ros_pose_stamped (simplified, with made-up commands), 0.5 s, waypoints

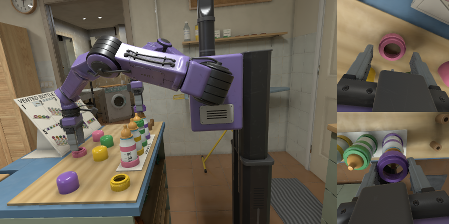R 357 -79 169, 0 0 -100, 16 -99 0, 55. L 603 67 59, 0 0 -100, 20 -98 0, 72. Base. Camera 137 784 344, 10 -97 -23, -99 -8 -8
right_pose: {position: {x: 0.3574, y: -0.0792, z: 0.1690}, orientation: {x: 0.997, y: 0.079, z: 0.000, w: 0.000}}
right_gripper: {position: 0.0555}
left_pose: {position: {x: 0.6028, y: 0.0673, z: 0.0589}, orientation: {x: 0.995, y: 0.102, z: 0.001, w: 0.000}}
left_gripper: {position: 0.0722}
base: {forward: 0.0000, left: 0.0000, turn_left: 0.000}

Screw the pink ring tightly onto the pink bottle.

right_pose: {position: {x: 0.3580, y: -0.0793, z: 0.1229}, orientation: {x: 0.986, y: 0.166, z: 0.002, w: -0.002}}
right_gripper: {position: 0.0457}
left_pose: {position: {x: 0.6020, y: 0.0682, z: 0.0273}, orientation: {x: 0.995, y: 0.101, z: 0.001, w: 0.000}}
base: {forward: -0.0001, left: 0.0000, turn_left: 0.000}
